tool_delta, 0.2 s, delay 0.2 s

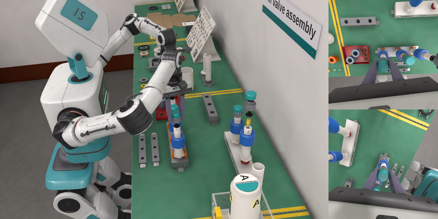R -15 747 1006, 0 100 0, -96 0 -26, 39. L -29 747 1214, 0 100 0, 18 0 -98, 39. Base. Camera 994, -5 57 82, 100 8 0

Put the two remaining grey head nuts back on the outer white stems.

R501500508500501435492 L500500507500500435494
